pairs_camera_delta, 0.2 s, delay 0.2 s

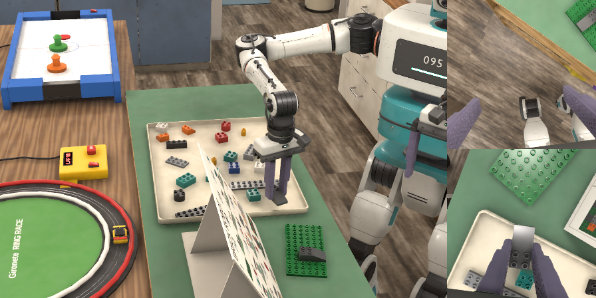R 137 112 1717, -3 86 52, -88 23 -42, 30. L 473 73 1438, -2 86 51, -80 -33 51, 128. Base. Camera 1042, 2 -86 -51

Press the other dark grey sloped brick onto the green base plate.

R: position x=+24 y=+21 z=-33 rotation rx=+0.2 ry=-14.5 rz=-8.7 grip=-10 | L: position x=+0 y=+0 z=+0 | base forward=+0 left=+0 turn_left=+0.0
